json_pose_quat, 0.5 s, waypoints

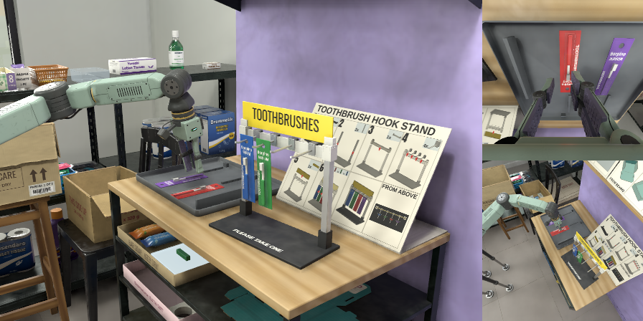R 859 -54 934, 21 3 -98, -10 99 0, 30. Base. Camera 304 -1253 1350, 49 82 -29, 86 -51 0
{"arm": {"position": [0.859, -0.054, 0.934], "rotation": [0.104, -0.052, 0.993, 0.008], "gripper": 0.030}, "base": [0.000, 0.000, 0.000]}

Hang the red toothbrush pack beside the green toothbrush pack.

{"arm": {"position": [0.861, -0.039, 0.916], "rotation": [0.068, -0.051, 0.996, 0.004]}}
